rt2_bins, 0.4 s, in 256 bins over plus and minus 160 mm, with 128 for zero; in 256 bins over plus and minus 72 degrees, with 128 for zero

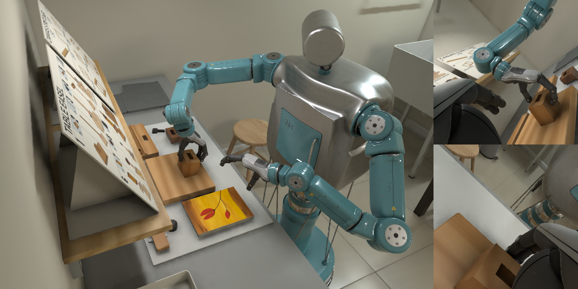R 472 -206 90, 28 -5 -96, -95 15 -28, 50, tips 15 14 124, 21 79 126, 4 80 126. L 419 18 159, 26 -51 -82, -38 73 -57, 96, tips 15 12 123, 21 -106 124, 4 -106 125. Camera 957 651 895, -46 -65 -60, -84 55 5

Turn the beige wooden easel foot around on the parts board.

0 127 128 130 128 128 128 173 131 160 117 127 107 122 128 113 125 128 128 128 128 128 128 0 128 128 128 128 128 128 128 128 128
